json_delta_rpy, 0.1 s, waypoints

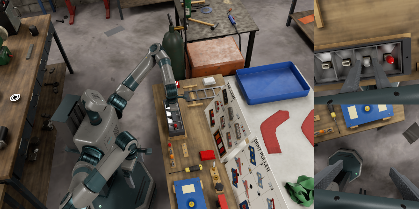R 417 -299 346, 0 0 -100, 0 -100 0, 128. L 446 275 68, 0 0 -100, 38 -92 0, 30. Base. Camera 805 -856 1541, -25 62 -75, 96 26 -11

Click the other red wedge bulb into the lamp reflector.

{"right": {"position": {"x": -0.1, "y": 0.4, "z": 0.1}}, "left": {"position": {"x": 0.7, "y": -7.4, "z": 24.8}, "rotation": {"roll": -0.1, "pitch": 0.0, "yaw": -0.2}}}
